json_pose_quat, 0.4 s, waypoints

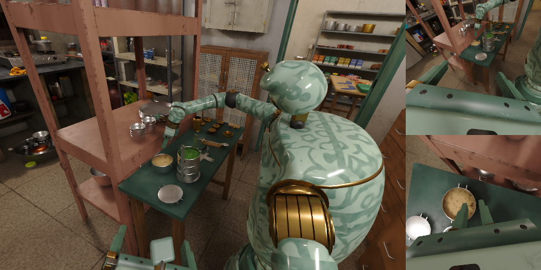R 638 -251 115, 33 11 -94, 34 -94 1, 25. L 337 353 339, 45 -80 -39, -87 -31 -38, 110. Base. Camera 212 531 689, 23 -83 -50, -95 -30 6
{"right": {"position": [0.638, -0.251, 0.115], "rotation": [0.025, -0.970, -0.169, -0.173], "gripper": 0.025}, "left": {"position": [0.337, 0.353, 0.339], "rotation": [0.172, 0.614, -0.563, 0.525], "gripper": 0.110}, "base": [0.000, 0.000, 0.000]}

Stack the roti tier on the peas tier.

{"right": {"position": [0.645, -0.250, 0.052], "rotation": [0.028, -0.967, -0.187, -0.172]}}
